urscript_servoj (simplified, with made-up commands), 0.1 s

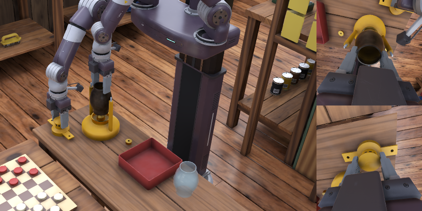R joints -10 92 -7 56 0 38 11, 571 -95 850, 0 1 -100, -1 -100 -1, 51. L joints -27 37 30 83 0 31 27, 441 -2 1012, 0 0 -100, -1 -100 0, 57. Torso joints 867. Base. Camera 1351 1140 1983, -60 -55 -58, -71 70 8
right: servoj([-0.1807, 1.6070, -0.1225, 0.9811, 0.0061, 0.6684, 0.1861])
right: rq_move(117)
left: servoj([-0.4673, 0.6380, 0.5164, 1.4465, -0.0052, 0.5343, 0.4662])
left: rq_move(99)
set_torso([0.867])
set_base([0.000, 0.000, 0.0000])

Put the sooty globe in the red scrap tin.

right: servoj([-0.1813, 1.6099, -0.1226, 0.9786, 0.0047, 0.6689, 0.1877])
right: rq_move(144)
left: servoj([-0.4682, 0.6312, 0.5115, 1.4479, -0.0050, 0.5477, 0.4672])
left: rq_move(115)
set_base([0.000, 0.000, 0.0001])
